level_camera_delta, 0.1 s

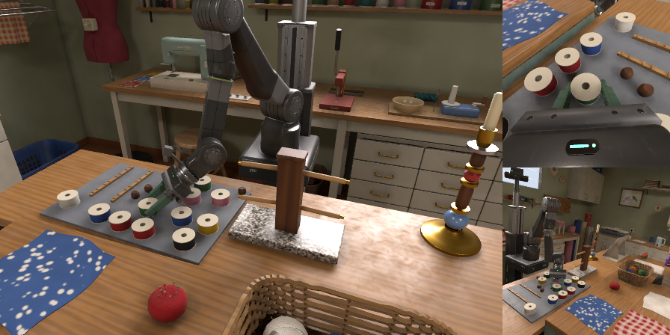R -279 543 772, -76 57 -30, -36 0 93, 52. Base. Camera 570, 0 48 88, 100 0 0

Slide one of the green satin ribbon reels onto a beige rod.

R500501500500500500460 B500500500
